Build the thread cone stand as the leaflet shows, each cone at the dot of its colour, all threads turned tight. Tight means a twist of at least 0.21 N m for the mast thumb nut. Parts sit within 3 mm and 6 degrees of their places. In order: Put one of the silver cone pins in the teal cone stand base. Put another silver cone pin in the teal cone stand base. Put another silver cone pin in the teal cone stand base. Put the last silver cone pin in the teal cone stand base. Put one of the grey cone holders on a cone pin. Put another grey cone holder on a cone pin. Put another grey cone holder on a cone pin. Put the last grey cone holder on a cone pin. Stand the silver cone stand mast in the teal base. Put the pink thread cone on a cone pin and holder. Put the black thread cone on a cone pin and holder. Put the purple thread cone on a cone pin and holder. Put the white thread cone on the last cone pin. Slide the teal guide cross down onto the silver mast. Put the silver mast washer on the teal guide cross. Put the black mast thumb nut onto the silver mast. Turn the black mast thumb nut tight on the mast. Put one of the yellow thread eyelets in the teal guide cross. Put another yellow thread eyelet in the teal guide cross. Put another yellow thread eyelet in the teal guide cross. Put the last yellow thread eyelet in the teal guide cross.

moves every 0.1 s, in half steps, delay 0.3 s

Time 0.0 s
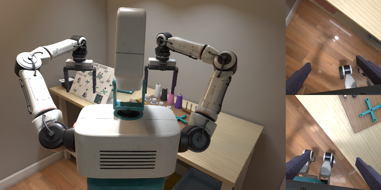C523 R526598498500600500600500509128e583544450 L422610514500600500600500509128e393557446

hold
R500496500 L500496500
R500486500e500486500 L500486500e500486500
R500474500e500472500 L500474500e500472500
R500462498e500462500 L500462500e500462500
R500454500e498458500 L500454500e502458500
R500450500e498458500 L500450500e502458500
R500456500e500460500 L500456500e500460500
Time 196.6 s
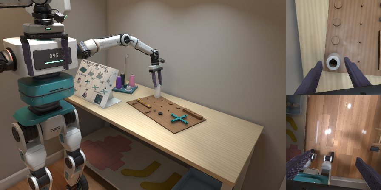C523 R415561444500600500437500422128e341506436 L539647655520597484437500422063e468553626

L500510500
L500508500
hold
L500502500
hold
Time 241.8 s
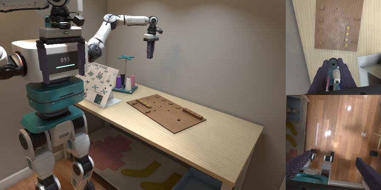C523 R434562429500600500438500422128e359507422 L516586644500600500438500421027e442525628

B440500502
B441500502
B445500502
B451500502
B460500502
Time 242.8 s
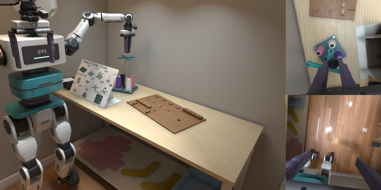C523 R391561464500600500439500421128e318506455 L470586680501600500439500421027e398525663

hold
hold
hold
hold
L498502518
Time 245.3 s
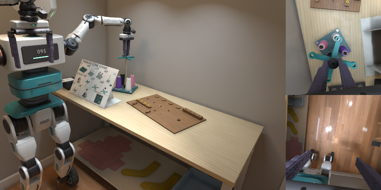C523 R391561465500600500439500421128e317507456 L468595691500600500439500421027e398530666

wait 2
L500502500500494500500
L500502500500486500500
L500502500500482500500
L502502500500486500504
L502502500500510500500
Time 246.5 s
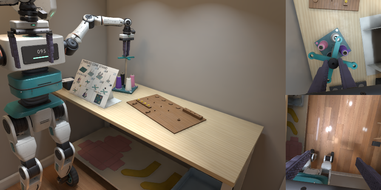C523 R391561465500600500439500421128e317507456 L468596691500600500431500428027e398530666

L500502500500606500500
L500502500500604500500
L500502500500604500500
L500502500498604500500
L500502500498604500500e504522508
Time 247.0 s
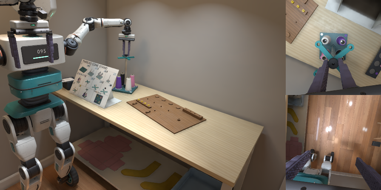C523 R391561465500600500439500421128e317507456 L468596691500600501401500517027e397535668

L500502500500604500500
L500502500500604500500
L500502500500604500500
L500502500500604500500
L500502500500606502500
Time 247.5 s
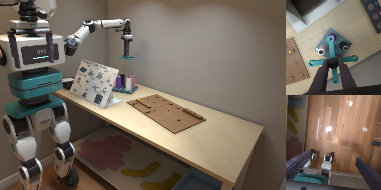C523 R391561465500600500439500421128e317507456 L468596691501600500461500592027e397540670

L500502500500604502500e506518506
L498502500500604500500
L498502500498604500500
L500502500500602502500
L500502500500604502500e504498498
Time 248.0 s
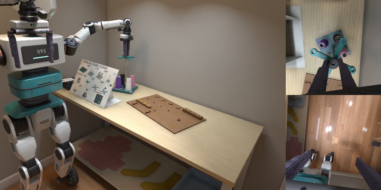C523 R391561465500600500439500421128e317506456 L469596691501600501557499582027e397543672

L500502500500604502500
L498502502500604502500
L498502502500604502500
L500502500500604502500
L500502500500600502500
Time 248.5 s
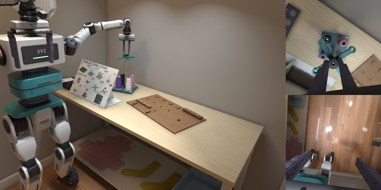C523 R391561464500600500439500421128e317506455 L469596691501600500600499496027e397544672

L500502500500578502500
L498502500500552500500
L498502500500528500500
hold
hold
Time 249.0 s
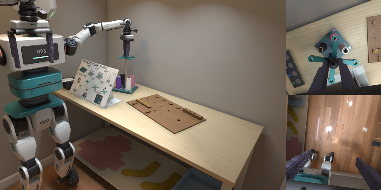C523 R391561465500600500439500421128e317506456 L469596691500600500562500421027e398546672

L500502500500480502510
L500502500500456502500
L500502500500430502500
L500502502500406500500
L500500500500396500500e496494498
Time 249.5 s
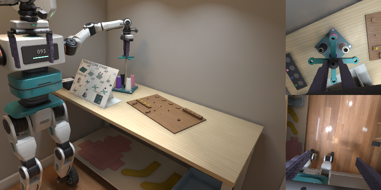C523 R391561465500600500439500421128e317506456 L468596691500600500564500423027e398546672

L500500500500396500500
L500500500500396500500
L500500500500396500500
L500500500500396500500e500494498
L500500500500396500500
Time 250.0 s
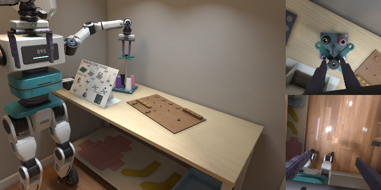C523 R391561465500600500439500421128e317507456 L468596691500600500600500503037e397543672

L502500500500396500500
L500500500500396500500
L500500500500396500500
L500498500500396500500e498490496
L500500500500396500500
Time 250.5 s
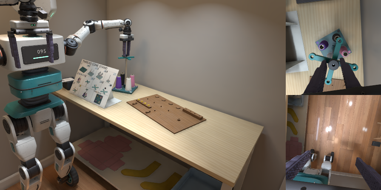C523 R391561465500600500439500421128e317507456 L468596691500600500550500586037e397540670

L500500500500396500500
L500500500502396500500
L500500500502396500500
L500500500500396500500
L500500500500396500500e500488494
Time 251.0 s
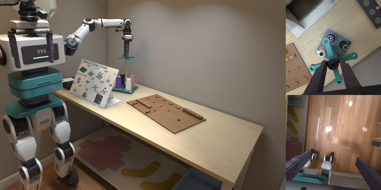C523 R391561465500600500439500421128e317507456 L468596691500600500454500589037e397536669

L500500500500396500500
L500500500500396500500
L500500502500396500500
L500500500500396500500
L500500500500396500500
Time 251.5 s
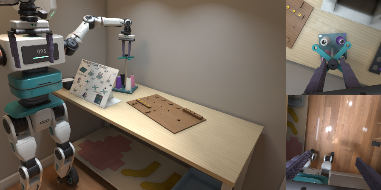C523 R391561465500600500439500421128e317506456 L468596691500600500400500508037e398532667

L500500500500396500500e506480486
L500498500500396500500
L500500500500400500500
L500500500500420500500
L500500500500450500486e504494494
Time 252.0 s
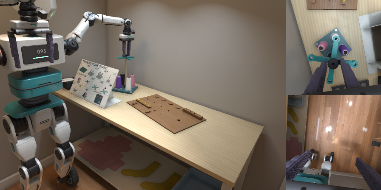C523 R391561465500600500439500421128e317507456 L468596691500600500440500420037e399525663

L500500500500494500500
L500500500500534500500
L500500500500570500500
L500500500500594500500
L500500500500604500500
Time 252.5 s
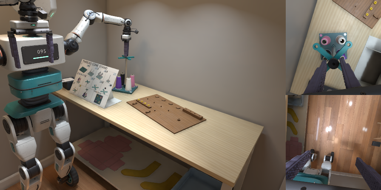C523 R391561465500600500439500421128e317507456 L468596691500600500479500402037e400522660

L500500500500606500500
L500500498500606500494e494526518
L500500498500606500500
L500500500500606500500
L498500500500606500500
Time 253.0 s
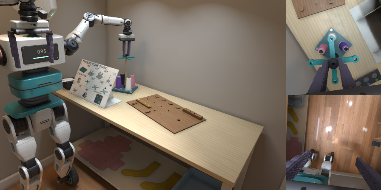C523 R391561465500600500439500421128e317507456 L468596691500600500409500458028e398527664

L498500500500606500500
L500500500500606502500
L500502500500606502500
L498502500500606500500e500524512
L498502500500606500500
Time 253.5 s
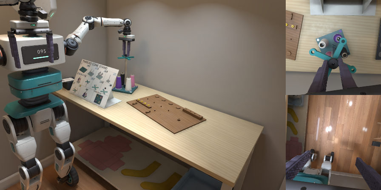C523 R391561465500600500439500421128e317507456 L468596691501600500417500556028e397533667

L500502500500606502500
L500502500500606502500
L500502500500606500500
L500502500500606500500
L500502500500606500500
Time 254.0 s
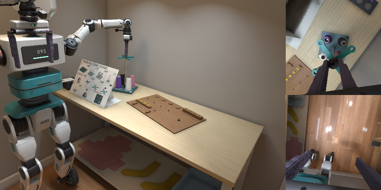C523 R391561465500600500439500421128e317507456 L468596691500600500504500600028e397538670

L500502500500606500500
L500502500500606500500e502516506
L500502500500606502500
L500502500500606502500
L500502500500606500500
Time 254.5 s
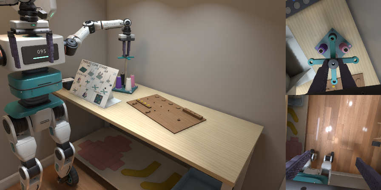C523 R391561465500600500439500421128e317507456 L468596691501600500588499548028e397541671

L500502500500606502500
L500502500500606502500e506512502
L498502500500602500500
L498502500500580500500
L500502500500554502500
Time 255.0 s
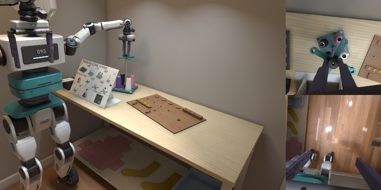C523 R391561465500600500439500421128e317507456 L469596691500600500587500450028e397544672

L500502500500528502500
hold
hold
L500502502500480500510
L500502500500458502500
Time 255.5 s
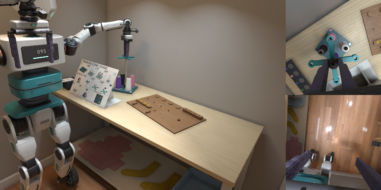C523 R391561465500600500439500421128e317507456 L468596691500600500548500412028e398546672

L500502500500430502500e504500500
L500502500500404500500
L500500500500394500500
L500498500500394500500
L502498500500394500500
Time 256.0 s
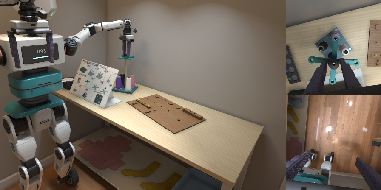C523 R391561465500600500439500421128e317506456 L468596691500600500579500439038e398546672

L500500502500394500500e500494498
L500500500500394500500
L500500500500394500500
L500500500500394500500
L500500500500394500500
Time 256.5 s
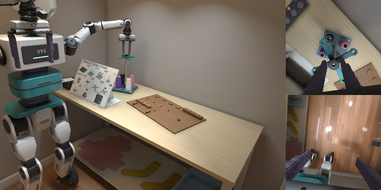C523 R391561465500600500439500421128e317506456 L468596691500600500593500536038e398543671

L500500500500394500500e498492498
L500500500500394500500
L500500500500394500500
L500500500502394500500
L500500500502394500500
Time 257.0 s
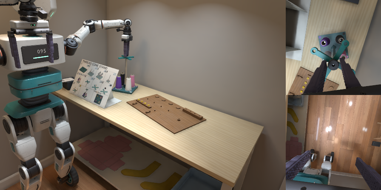C523 R391561465500600500439500421128e317506456 L468596691500600500517500598038e397540670

L500500500500394500500
L500500500500396500500e500488494
L500500500500396500500
L500500500500394500500
L500498500500394500500
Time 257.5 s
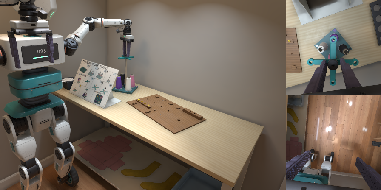C523 R391561465500600500439500421128e317506455 L468596691500600500425500566038e397535668

L500500500500394500500
L500500500500394500500
L500500500500394500500e504484488
L500500500500394500500
L500500500500394500500
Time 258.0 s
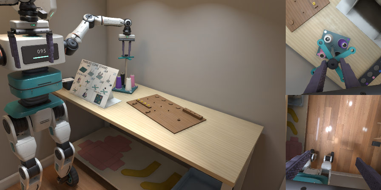C523 R391561465500600500439500421128e317506455 L468596691500600500405500470038e398529665

L500498500500398500500
L500500500500420500500
L500500500500450500485
L500500500500494500500
L500500500500534500500e496512512
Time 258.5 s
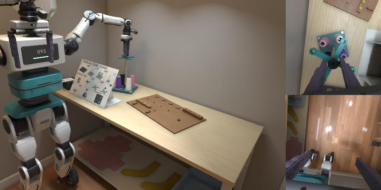C523 R391561465500600500439500421128e317507456 L468596691500600500473500404038e400523661

L500500500498570500500
L500502500500594500500
L500502498500604500500
L500502498500606500493
L500502500500606500504
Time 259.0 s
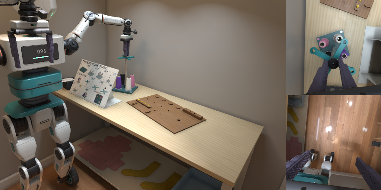C523 R391561465500600500439500421128e317506456 L468596692500600500450500413028e399524662

L500502500500606500500
L500502500500606500500e496528516
L500502500500606500500
L500502500498606500500
L498502500498606500500
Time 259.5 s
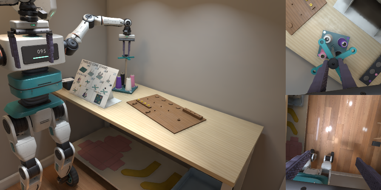C523 R391561465500600500439500421128e317507456 L468596691500600501400500497028e398530666

L500502500500606500500
L500502500500606500500
L500502500500606500500
L500502500500606500500
L500502500500606500500e500520508
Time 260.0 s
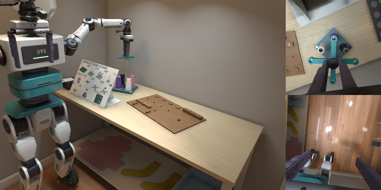C523 R391561465500600500439500421128e317507456 L468596691500600500446500584028e397536669

L500502500500606500500
L500502500500606500500
L500502500500606500500
L500502500500606500500
L500502500498606500500
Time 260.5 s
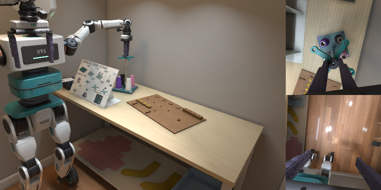C523 R391561465500600500439500421128e317507456 L468596691500600500544499590028e397540670

L500502500498606502500e506518504
L500502500500608502500
L500502500500606500500
L500502500500606500500
L500502500500606500500
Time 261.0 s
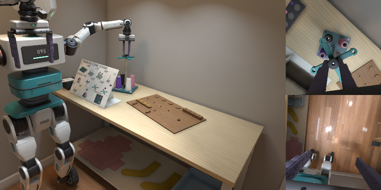C523 R391561465500600500439500421128e317507456 L468596691500600500600500509028e397544672

L500502500500602500500
L500502500500580500500
L500502500500554500500e504514504
L500502500500528500500
hold
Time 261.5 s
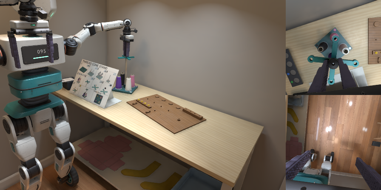C523 R391561465500600500439500421128e317507456 L468596691500600500562500422028e397546672

hold
L500502502500480500510
L500502502500456500500
L500502500500428500500
L500500500500406500500
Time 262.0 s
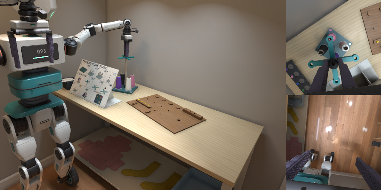C523 R391561465500600500439500421128e317506456 L468596691500600500549500413028e398547673

L500500500498396500500
L502500500498394500500
L500500500500394500500
L500498500500394500500e498494498
L500498500500394500500
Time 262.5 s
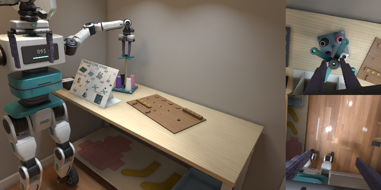C523 R391561465500600500439500421128e317506456 L468597691500600500597500475038e397545672

L500500500500394500500
L500500502500394500500
L500500500500394500500
L500500500500394500500e498492498
L500500500500394500500
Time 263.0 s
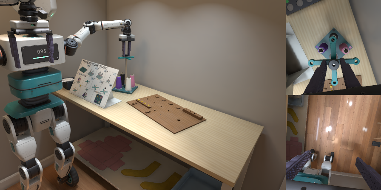C523 R391561465500600500439500421128e317507456 L468597691500600500572500570038e397542671

L500500500500394500500
L500500500500394500500
L500500500500394500500
L500500500500394500500e500486494
L500500500500394500500
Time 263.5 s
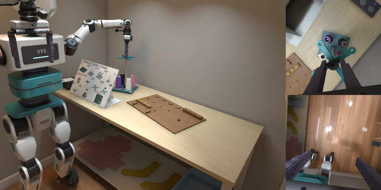C523 R391561465500600500439500421128e317506456 L468597691500600500477500597038e397538670

L500500500500394500500
L500500500500394500500
L500500500500394502500e504484490
L500500500500394502500
L500500500500394500500
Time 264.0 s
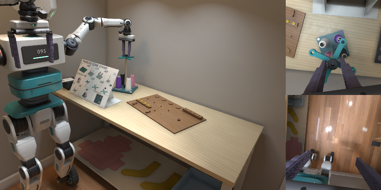C523 R391561465500600500439500421128e317507456 L468597691500600500405500531038e397533668

L500500500502394500500
L500500500500394500500e504482488
L500500500500394500500
L500500500500400500500
L500500500500422500500
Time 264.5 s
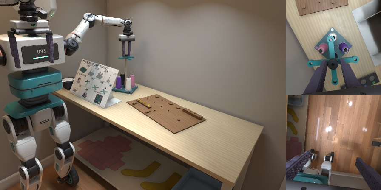C523 R391561465500600500439500421128e317507456 L468597691500600500424500434038e398528664

L500498500500450500485
L500498500500492500500
L500500500500532500500
L500502500500570500500e492522518
L500502500500596500500
